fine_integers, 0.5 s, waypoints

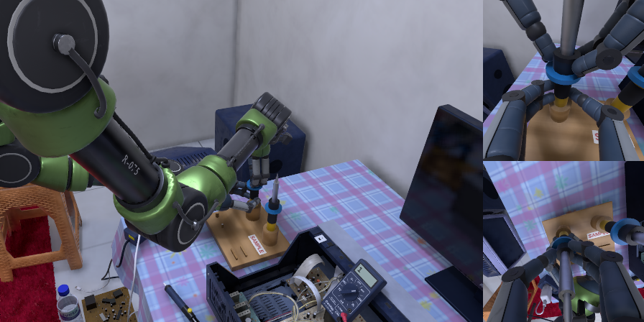R 625 10 153, 2 0 -100, -44 -90 -1, 16, tips 0 -17 145, 12 15 146, -12 18 146. L 619 8 91, 91 -22 -35, -24 -97 0, 16, tips 0 15 144, 12 -18 146, -12 -19 146. Base. Camera 14 -601 800, 55 61 -57, 76 -65 5
62450,1031,15328,-30567,7167,-386,1641,0,-1703,14467,1152,1538,14596,-1152,1757,14626,61927,796,9094,24537,-2974,17121,1579,0,1461,14417,1152,-1763,14616,-1151,-1894,14580,0,0,0

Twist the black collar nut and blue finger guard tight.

62488,1062,15329,-30252,8403,-499,134,0,226,13653,1152,130,14094,-1151,153,14026,61998,821,9089,24549,-2891,17150,93,0,-563,13498,1151,552,13545,-1152,-91,13877,6,6,-1
